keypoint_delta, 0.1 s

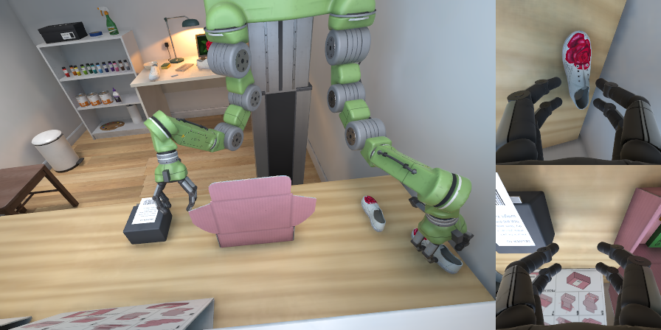R -272 558 489, 2 93 -38, 100 0 6, 58, tips 19 -37 147, 18 37 147, -18 36 147, -18 -37 147. L 471 627 346, 37 93 0, 90 -36 25, 51, tips 18 33 146, 18 -34 146, -18 -34 147, -18 33 146. Base. Camera 683, -6 64 77, 100 9 0

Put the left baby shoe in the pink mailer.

R500500500496500500505500500t500499499i500500500m500500500r500500500 L510526501496502497506497500t500498500i500504500m500504500r500497500 B500500500
